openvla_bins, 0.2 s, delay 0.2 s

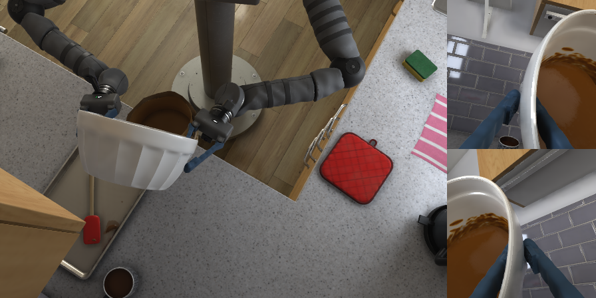R -342 -31 961, -4 65 -76, -100 2 6, 5. L -95 37 947, -48 70 -53, -85 -52 9, 6. Camera 2120, 0 -26 -97

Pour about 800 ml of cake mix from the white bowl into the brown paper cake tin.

129 122 127 116 125 130 0 130 122 127 116 126 130 0
